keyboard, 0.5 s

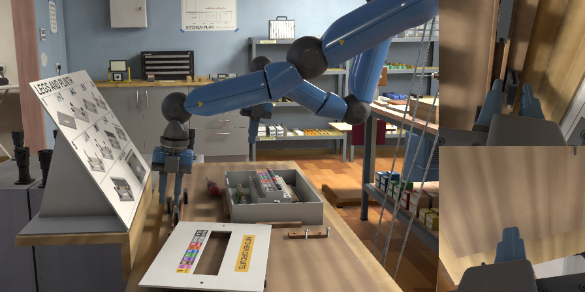R 98 298 1532, -14 99 -1, -99 -14 -5, 0. L -127 369 1152, -12 99 1, -99 -12 -4, 25. Base. Camera 414, 0 20 98, 100 1 0

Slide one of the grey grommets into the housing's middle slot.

L> s1 x25
